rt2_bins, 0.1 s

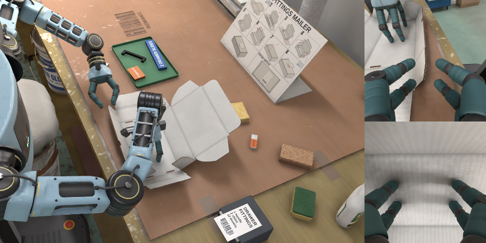R 464 29 16, 0 0 -100, -8 100 0, 78, tips 19 -47 131, 19 47 131, -19 47 131, -19 -47 131. L 359 237 54, 6 -88 -47, -99 -1 -11, 29, tips 19 23 131, 19 -22 131, -19 -22 131, -19 23 131. Base. Camera 270 -739 1061, 24 62 -75, 96 -28 8

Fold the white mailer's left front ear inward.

0 128 128 128 128 128 128 74 128 128 128 128 128 128 128 128 128 128 128 128 135 124 128 128 128 128 189 128 128 128 128 128 128 128 128 128 128 128 128 128 128 128
